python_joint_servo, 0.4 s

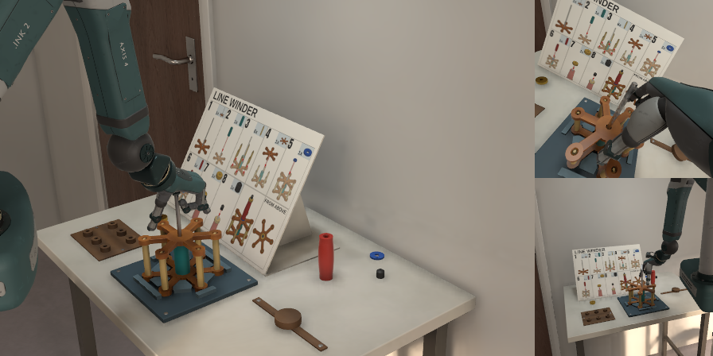R joints -37 39 133 -33 29, 413 305 905, -7 31 -95, 97 25 1, 70, tips 15 -12 123, 16 104 124, 6 44 74. Torso joints 716. Camera 184 -971 1538, 28 87 -40, 95 -31 -3
arm.servo_j([-0.648, 0.672, 2.327, -0.580, 0.509])
arm.gripper.move(0.070)
arm.move_thumb(0.015, -0.012, 0.123)
arm.move_index(0.016, 0.104, 0.124)
arm.move_middle(0.006, 0.044, 0.074)
torso.move(0.716)

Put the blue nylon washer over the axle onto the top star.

arm.servo_j([-0.547, 0.682, 2.261, -0.541, 0.554])
arm.gripper.move(0.047)
arm.move_thumb(0.015, 0.005, 0.122)
arm.move_index(0.015, 0.086, 0.119)
arm.move_middle(0.006, 0.043, 0.073)
